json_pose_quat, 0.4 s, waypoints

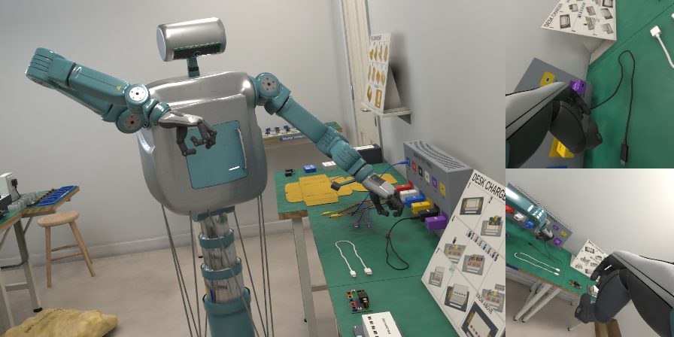R 424 -150 1171, 18 19 -97, 68 68 26, 18, tips 17 24 106, 17 70 108, 7 44 74. L 519 370 877, 2 28 -96, -97 -21 -8, 8, tips 17 -31 107, 18 -63 108, 7 -44 74. Base. Camera 1900 -671 1424, -90 40 -20, 43 89 -15
{"right": {"position": [0.424, -0.150, 1.171], "rotation": [0.050, 0.379, 0.916, 0.122], "gripper": 0.018, "thumb": [0.017, 0.024, 0.106], "index": [0.017, 0.070, 0.108], "middle": [0.007, 0.044, 0.074]}, "left": {"position": [0.519, 0.370, 0.877], "rotation": [0.118, -0.775, 0.616, 0.080], "gripper": 0.008, "thumb": [0.017, -0.031, 0.107], "index": [0.018, -0.063, 0.108], "middle": [0.007, -0.044, 0.074]}, "base": [0.000, 0.000, 0.000]}

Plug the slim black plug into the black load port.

{"right": {"rotation": [0.050, 0.376, 0.918, 0.119], "gripper": 0.019, "thumb": [0.017, 0.023, 0.107], "index": [0.017, 0.071, 0.108]}, "left": {"position": [0.499, 0.368, 0.860], "rotation": [0.049, -0.899, 0.434, 0.039], "gripper": 0.007, "thumb": [0.017, -0.030, 0.107]}}
